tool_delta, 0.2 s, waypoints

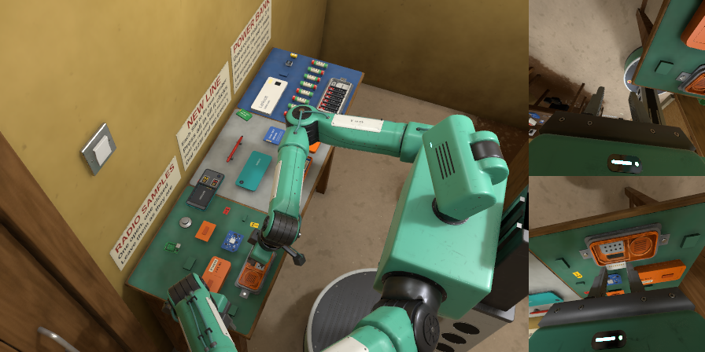R -24 1184 552, -32 94 12, -39 -1 -92, 35. L -92 1160 317, 33 92 -18, 39 4 92, 46. Base. Camera 1240, 0 82 57, 100 0 0

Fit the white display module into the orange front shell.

R503500508501501500497 L500501500500500500500 B500500500
